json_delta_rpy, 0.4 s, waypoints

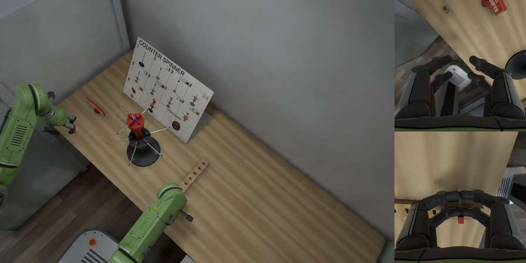R 483 -213 845, 0 -4 -100, -100 4 -1, 0, tips 18 -7 130, 18 7 130, -18 7 130, -18 -7 130. L 485 313 988, 7 6 -100, 64 -77 0, 31, tips 18 24 147, 18 -23 147, -18 -24 147, -18 24 147. Base. Camera 354 -302 1938, 40 17 -90, 54 -84 8

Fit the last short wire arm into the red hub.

{"right": {"position": {"x": -0.4, "y": -0.1, "z": 31.6}, "thumb": {"thumb_x": 0.0, "thumb_y": 6.1, "thumb_z": -4.1}, "index": {"index_x": 0.0, "index_y": -10.1, "index_z": -7.0}, "middle": {"middle_x": 0.0, "middle_y": -10.0, "middle_z": -6.0}, "ring": {"ring_x": 0.0, "ring_y": 10.0, "ring_z": -6.0}}, "left": {"position": {"x": 0.0, "y": -0.1, "z": 0.0}, "thumb": {"thumb_x": 0.0, "thumb_y": -0.7, "thumb_z": -0.2}, "index": {"index_x": 0.0, "index_y": 0.0, "index_z": -0.5}, "middle": {"middle_x": 0.0, "middle_y": 0.7, "middle_z": -0.1}, "ring": {"ring_x": 0.0, "ring_y": 0.0, "ring_z": -0.3}}, "base": {"forward": -0.2, "left": 0.0, "turn_left": 0.0}}
